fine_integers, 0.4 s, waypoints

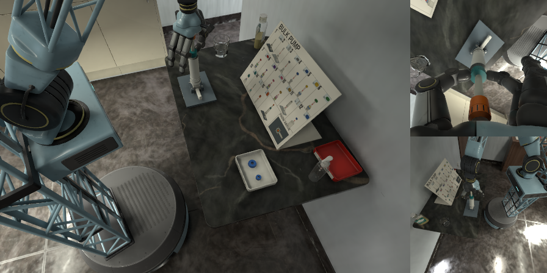R 570 148 951, 0 -1 -100, -95 -30 0, 27, tips 0 -26 157, 30 99 175, 0 24 160, -30 96 175. Camera 202 -561 1551, 27 48 -83, 84 -54 -4
57011,14805,95105,25263,-18587,28,2679,0,-2644,15714,3034,9852,17507,0,2365,16037,-3034,9556,17545

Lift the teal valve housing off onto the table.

57066,14580,95220,29271,-11167,26,1258,0,-1993,15408,3034,9653,17507,0,832,15337,-3034,9539,17551
